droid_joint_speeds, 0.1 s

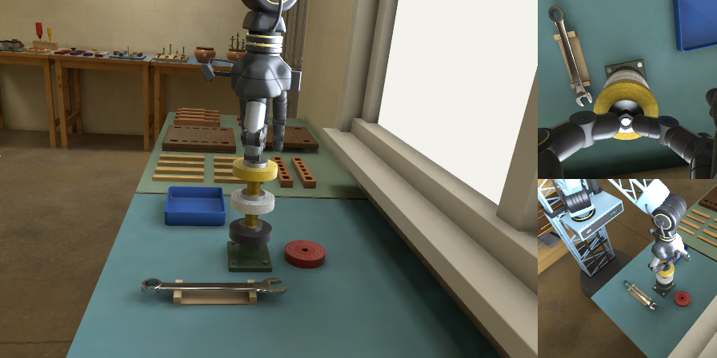R joints 21 27 27 103 -15 54 -65, 700 2 208, 0 0 -100, 23 97 0, 12, tips 0 -20 157, 30 98 175, 0 15 160, -30 98 175. Torso joints 471. Camera 617 -749 441, 14 93 -34, 99 -12 8

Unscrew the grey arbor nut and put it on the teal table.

[0.29, 0.07, 0.37, 0.01, -0.20, 0.03, -1.51, 1.00, 0.000, 0.000, 0.000, 0.000, 0.000, 0.000, 0.000, 0.000, 0.000, 0.000, 0.000, 0.000, 0.000]
